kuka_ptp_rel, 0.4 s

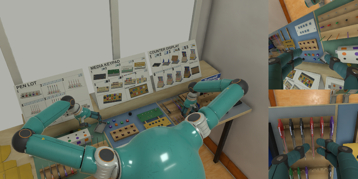R joints 81 103 -94 110 99 -58 -69, 366 -465 68, 0 4 -100, 1 100 4, 14, tips 0 -16 145, 12 15 146, -12 15 146. L joints 109 84 -91 117 125 -56 -65, 422 160 235, 1 -50 -87, 34 82 -47, 50, tips 0 34 145, 12 -33 147, -12 -32 146. Torso joints 462. Base. Camera -542 394 1259, 69 -35 -63, -45 -89 0

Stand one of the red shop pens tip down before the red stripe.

R: PTP_REL {A1 -0.36, A2 -1.74, A3 -2.29, A4 -0.95, A5 -0.84, A6 2.28, A7 0.41}
R: GRIP(14.5)
L: PTP_REL {A1 -0.43, A2 -0.39, A3 -0.20, A4 -0.34, A5 0.00, A6 0.18, A7 -0.23}
L: GRIP(49.8)
SET_torso({t1 1.5})
